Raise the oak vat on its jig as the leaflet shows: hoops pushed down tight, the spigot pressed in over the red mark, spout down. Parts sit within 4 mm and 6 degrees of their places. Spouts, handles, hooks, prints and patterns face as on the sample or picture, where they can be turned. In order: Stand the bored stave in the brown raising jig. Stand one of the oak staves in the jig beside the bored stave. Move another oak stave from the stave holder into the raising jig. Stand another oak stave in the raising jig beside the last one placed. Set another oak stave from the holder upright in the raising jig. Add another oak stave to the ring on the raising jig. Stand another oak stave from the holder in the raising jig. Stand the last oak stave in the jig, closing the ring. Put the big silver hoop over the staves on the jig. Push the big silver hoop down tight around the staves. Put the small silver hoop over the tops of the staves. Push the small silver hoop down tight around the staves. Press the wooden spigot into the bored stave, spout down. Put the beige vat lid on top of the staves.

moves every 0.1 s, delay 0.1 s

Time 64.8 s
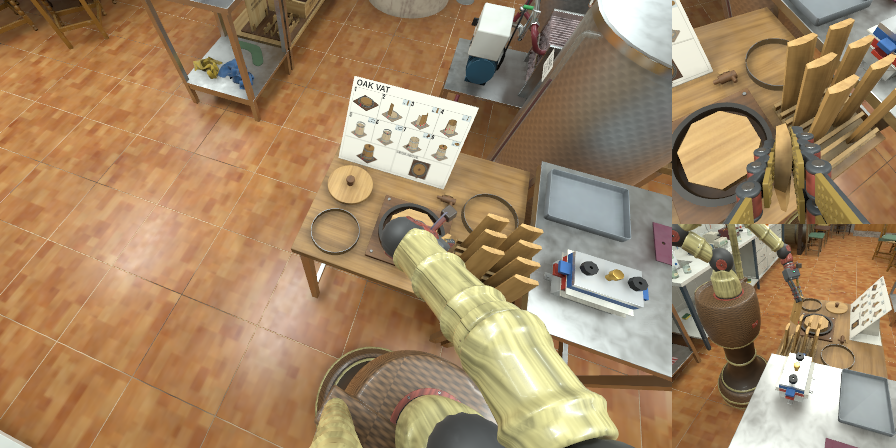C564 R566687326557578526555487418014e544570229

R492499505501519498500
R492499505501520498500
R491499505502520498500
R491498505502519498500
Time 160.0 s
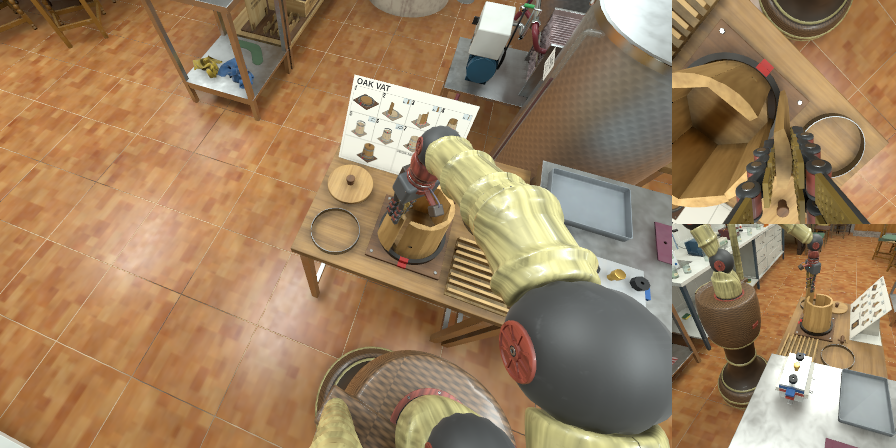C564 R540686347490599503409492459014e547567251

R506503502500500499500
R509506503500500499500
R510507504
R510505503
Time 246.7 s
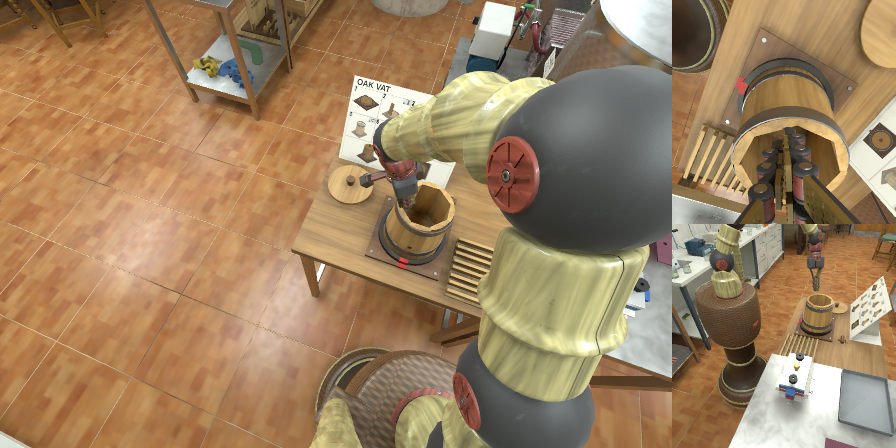C564 R546682352529596505484500599000e538540276

hold
hold
R496500502500504500500
R492502505500509500500
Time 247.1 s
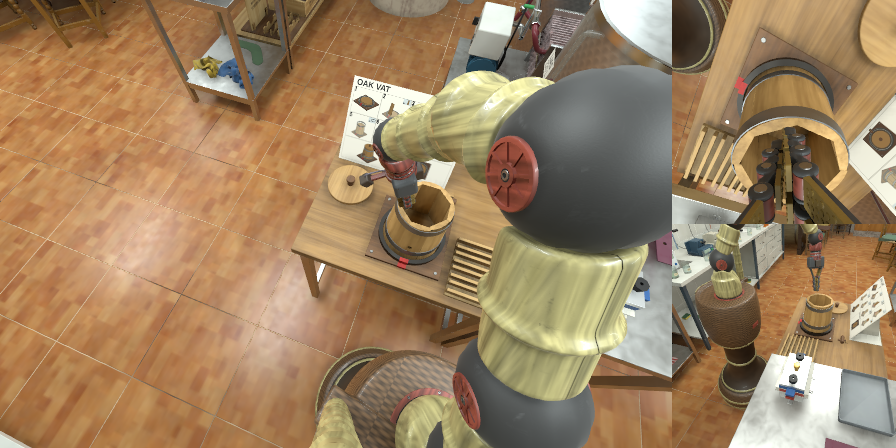C564 R546683353529596505486500599000e538541277

R487505509500513500500
R484507511500516500500
R483508511500517500500
R484510509500515500500
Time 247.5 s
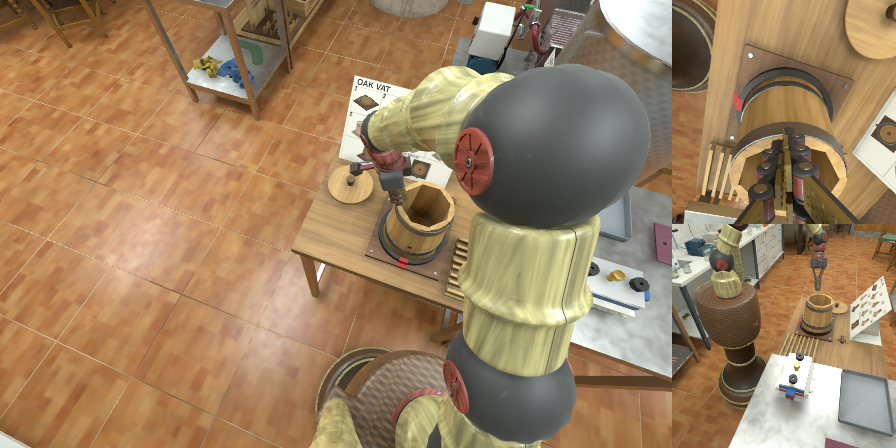C564 R540686358530595498507500600000e534546284

R489514505500509500500
R495516501
R500516498
R501514498
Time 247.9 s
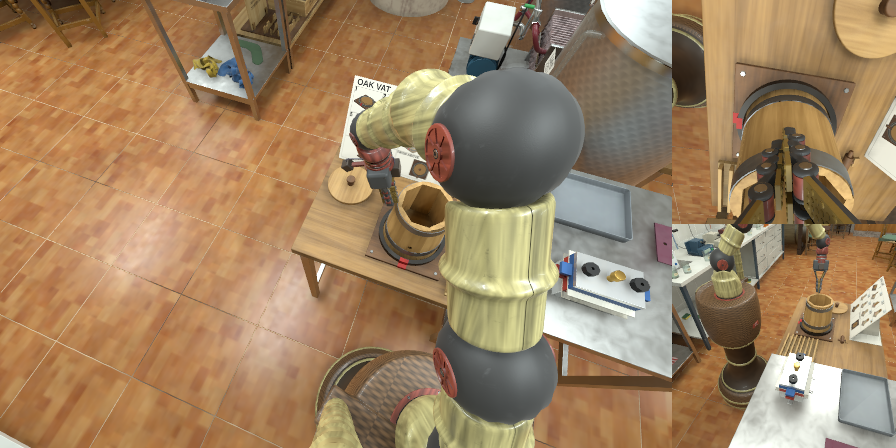C564 R536692359530595495515500599000e532551289

R502517498
R503519497500500501500
R503513498
hold
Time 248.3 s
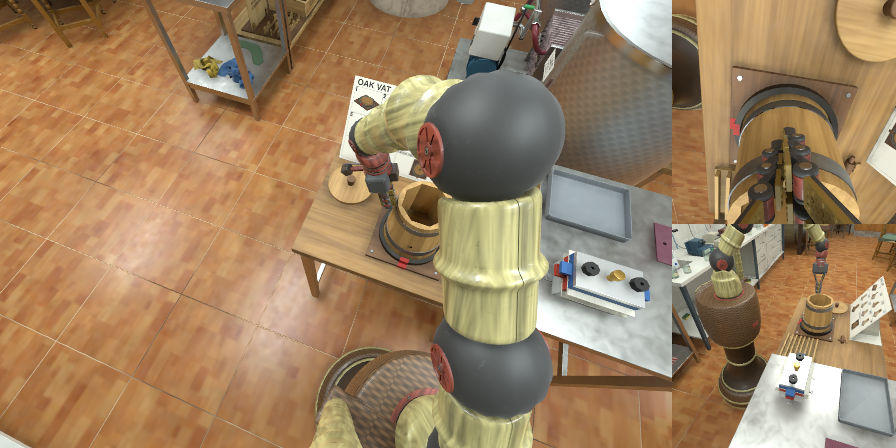C564 R537696360530595496516499599000e532553293

hold
R500498497
R499486498499499502500
R506471501499495505500
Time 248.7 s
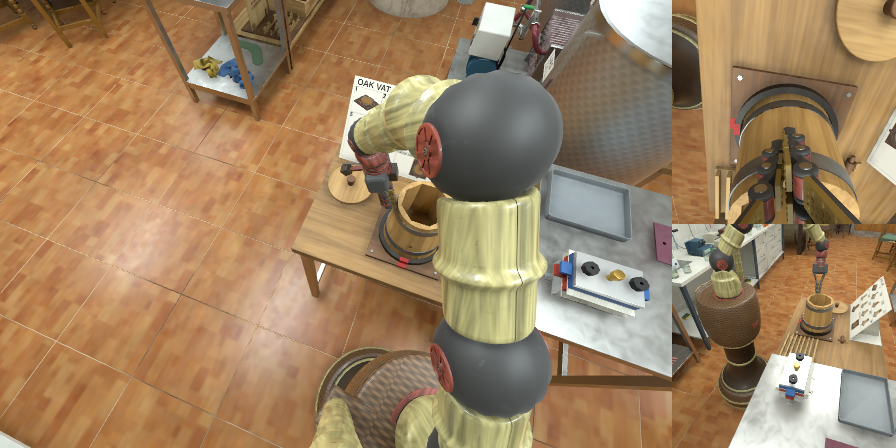C564 R536694360529595495515501599000e532552291

R515461502498491507500
R525461503496488510500
R530466505495486511500
R533471507495486511500
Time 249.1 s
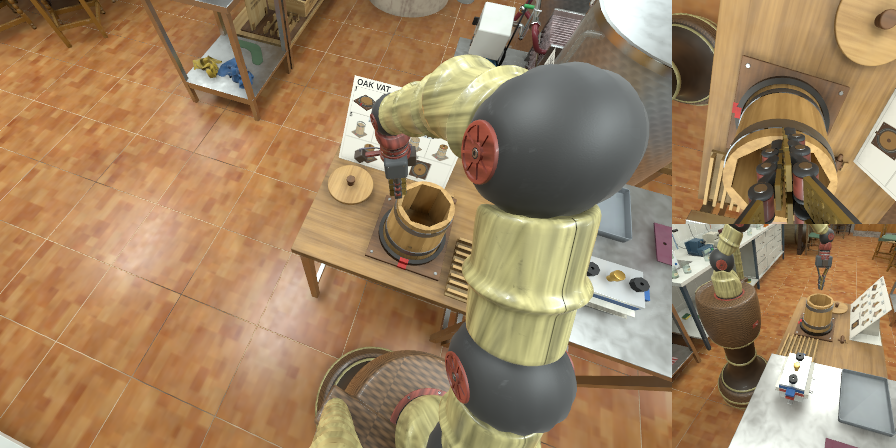C564 R544680362518598494499506600000e541545284

R534475508495485511500
R534480507496485511500
R534486506496485511500
R535494505497485511500
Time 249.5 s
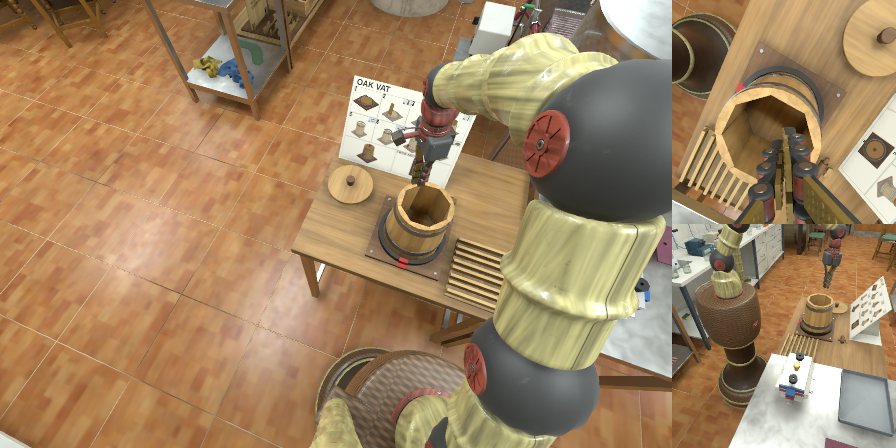C564 R558672365503600491476510597000e551545283

R536501507498485512500
R536510507498485512500
R536515507498485511500
R535519506499486511500
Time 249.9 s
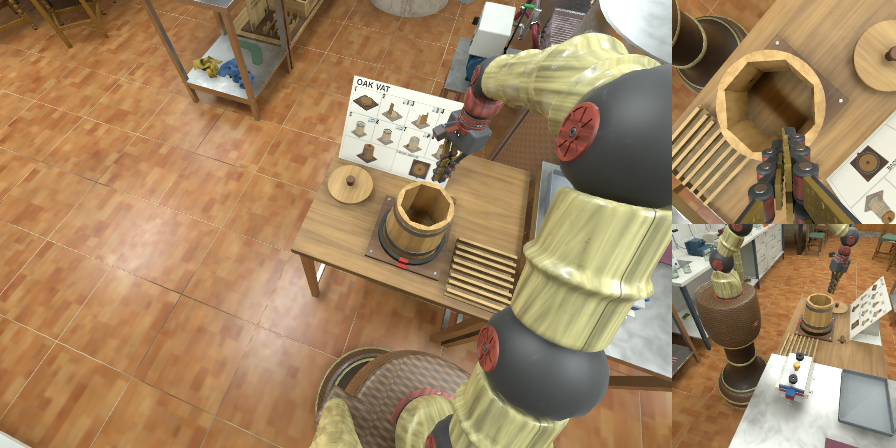C564 R573676369488598486455507589000e562551290

R533519505500487511500
R527516503500489509500
R519511502500492506500
R509505501
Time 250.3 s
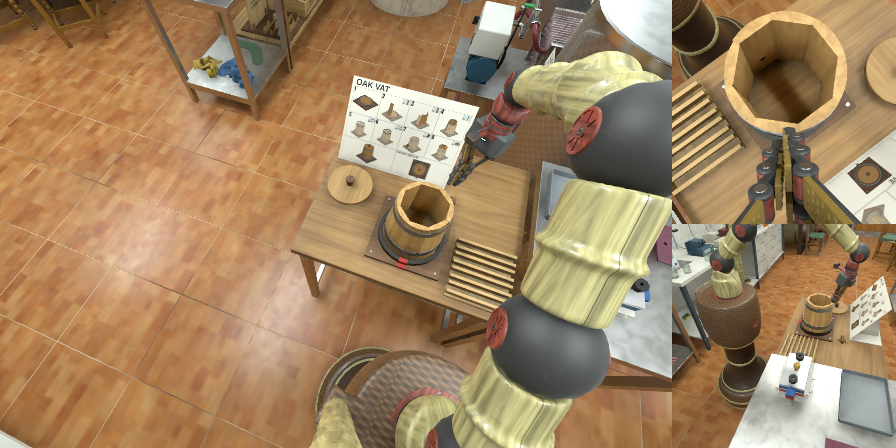C564 R584683371477596483441500581000e572560296

hold
hold
hold
hold
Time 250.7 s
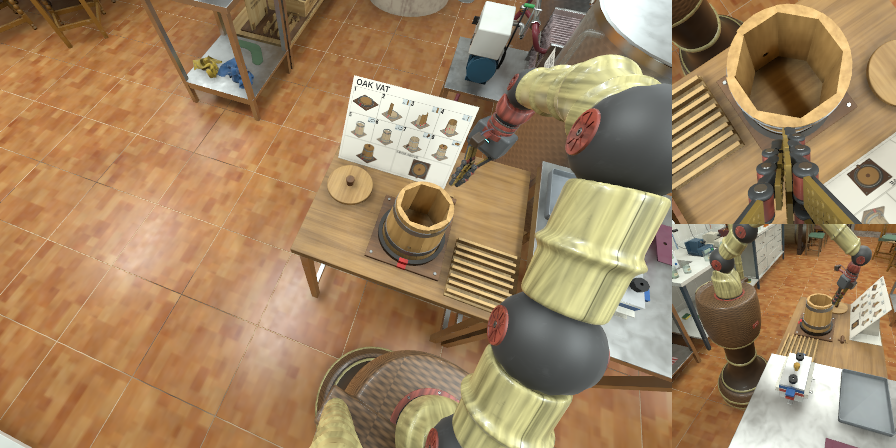C564 R584683371477596483440500580000e573561297

hold
R501498498
R501498498
hold
hold
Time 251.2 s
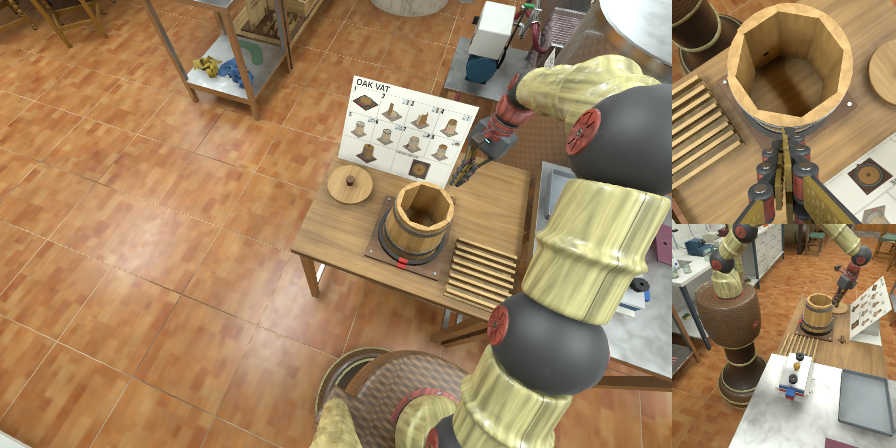C564 R585683371477596483440500580000e573561297

R500508500500499501500
R499518502
R499521501
R499516500500499500500
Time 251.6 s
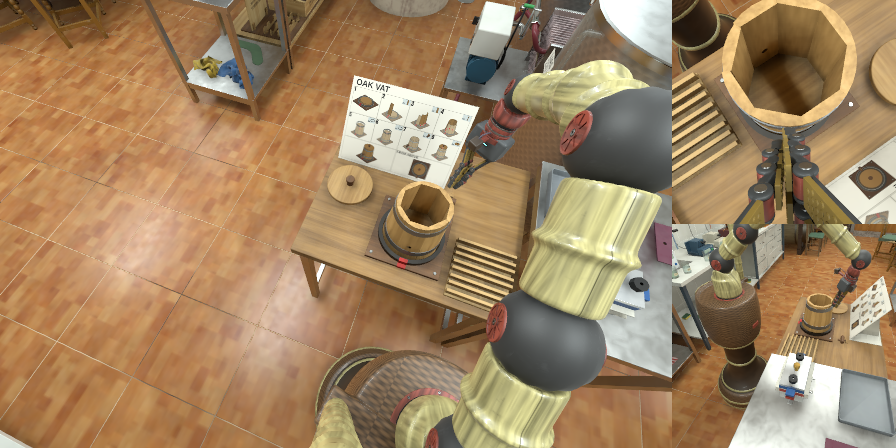C564 R584690372476595482440500580000e573565300

R499511498
R498511497
R499512497
R499513497
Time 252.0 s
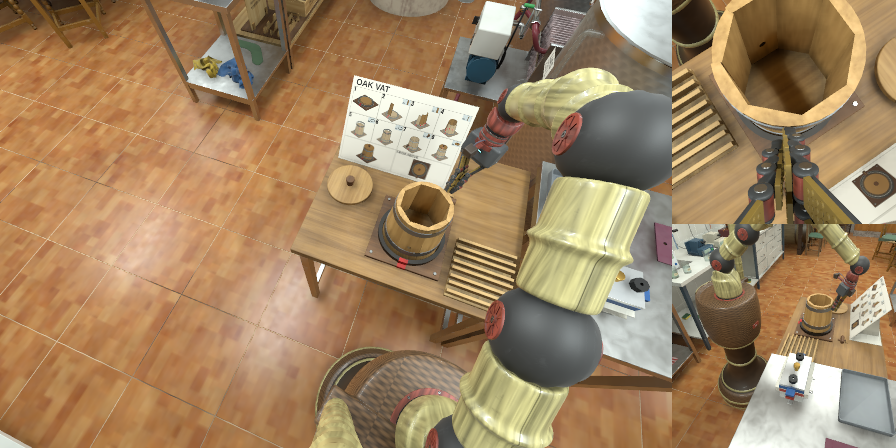C564 R584695372476596482439500579000e574567302

R499511497
hold
hold
hold
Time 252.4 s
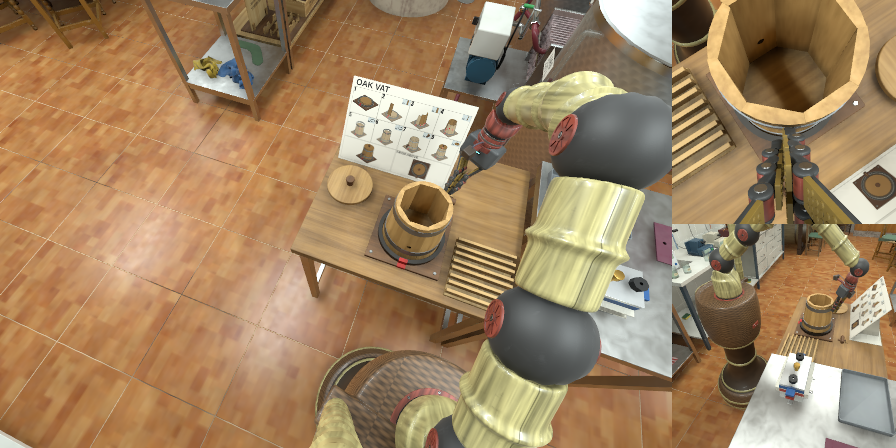C564 R584696373476595482439500579000e574568303

R501494498
R504484500501499499540
R509475506503495501540
R513473508505490504540
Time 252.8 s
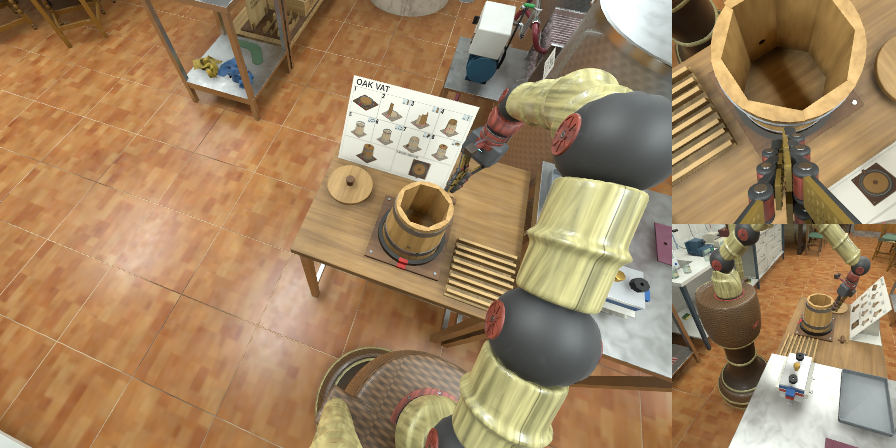C564 R585691373476596483437498577000e574566301

R515480510506486506540
R514487511507484507540
R512493510508483507540
R510496508509483507540
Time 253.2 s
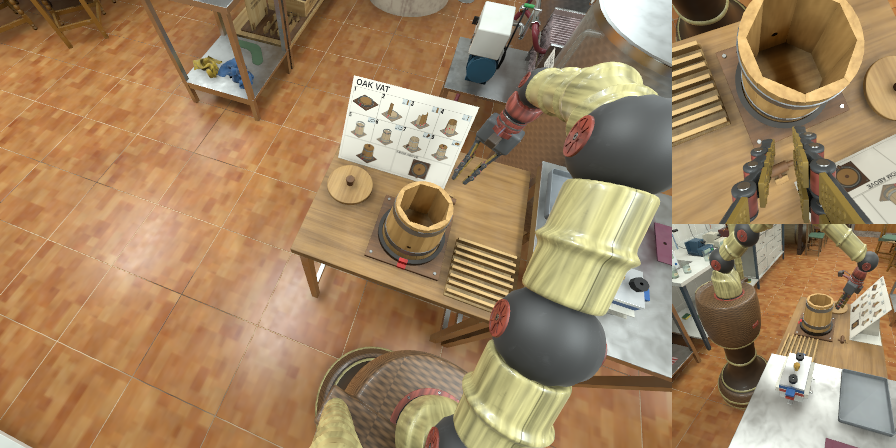C564 R591686379471595486422485561028e578568301

R509500506509483506540
R508503506509484505540
R507506505510484505500
R506509505510484505500
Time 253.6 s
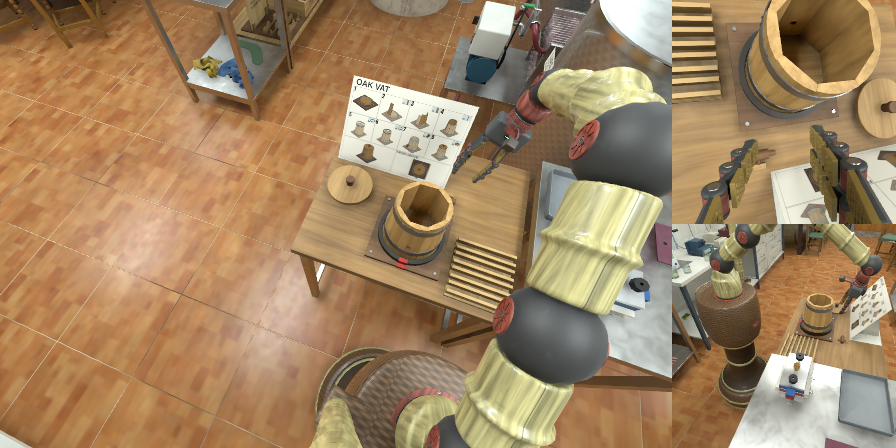C564 R594687382466593491412471538064e582571302

R506511504511484505500
R506512504511485504500
R506512503511485504500
R505513503511485504500
